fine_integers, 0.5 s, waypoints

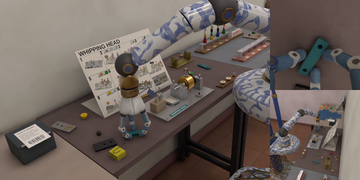R 353 528 16, 0 0 -100, -84 54 0, 32, tips 0 -25 146, 19 11 147, -20 12 147. Base. Camera -257 1056 581, 66 -60 -45, -70 -71 -9
35315,52787,1588,15107,-27520,-8,3153,0,-2540,14626,1945,1096,14695,-2027,1200,14672,0,0,0

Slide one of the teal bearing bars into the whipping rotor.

35318,52788,1587,15089,-27515,-3,2104,0,-2308,14627,1550,947,14634,-1253,698,14649,3,12,0
